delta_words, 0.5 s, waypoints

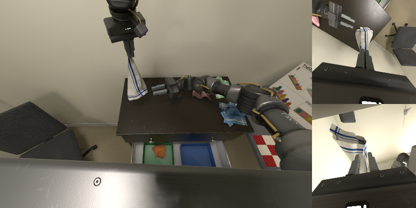R -7 508 415, -97 0 -26, 26 0 -97, 24. L -95 270 399, -6 99 12, -91 0 -42, 2. Base. Camera 1052, 0 84 54, 100 0 0

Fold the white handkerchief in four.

R left 37 down 3 near 9 ccw 3 L right 0 tipaway 0 close 2 B500500500
